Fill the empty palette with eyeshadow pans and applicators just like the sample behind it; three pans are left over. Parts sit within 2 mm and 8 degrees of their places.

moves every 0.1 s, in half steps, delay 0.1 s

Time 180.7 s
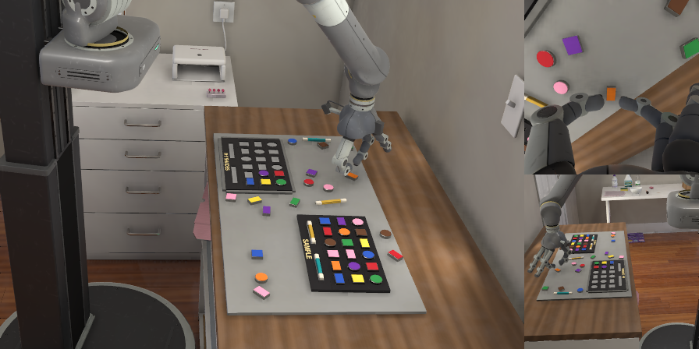C531 R576714619503600505560495580023t500476658i530625656m500522660r470625657e511578582

R500500500
hold
R500500500
R500512500501502499500
R499522499501504499500e505518494
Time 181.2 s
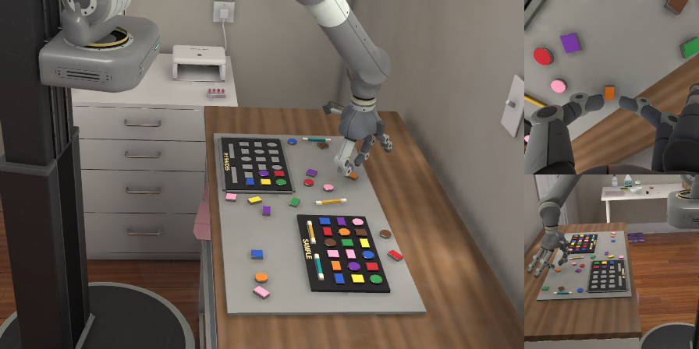C531 R576715619503600505560494580023t500476658i530625656m500522660r470625657e511578582

R500524497
R501518499t500504500m500496500
R500510500t500505500m500495500
Rm500495500
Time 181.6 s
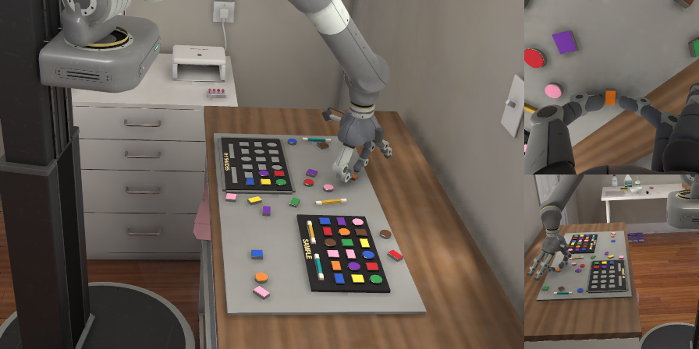C531 R577719619504600505561494579020t500477658i530625656m500520660r470625657e512581581

Rt500504500m500495500
R500500500t500503500m500495500
Rt500503500m500495500
Rt500499500m500499500
